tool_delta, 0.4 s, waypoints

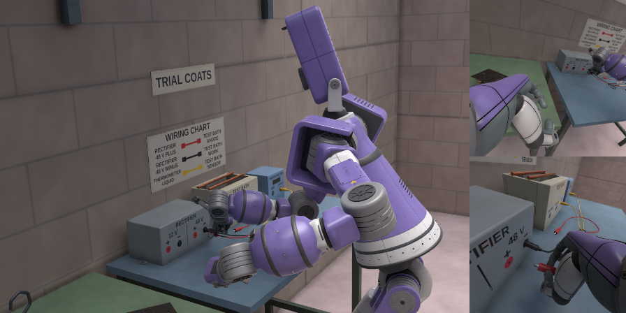R -111 733 1836, -36 92 19, 49 1 87, 1, tips 17 36 106, 19 58 107, 6 45 63, -10 43 55. L -28 606 1235, 36 71 61, 86 0 -51, 13, tips 18 -27 106, 18 -66 108, 6 -44 74, -10 -40 66. Base. Camera 784, -1 23 97, 100 5 0

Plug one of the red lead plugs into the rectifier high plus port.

R515490520493490513499t504519489i503483489m500500500r500500500 L500500500t499500499i500500500m500500500r500500500 B500500500
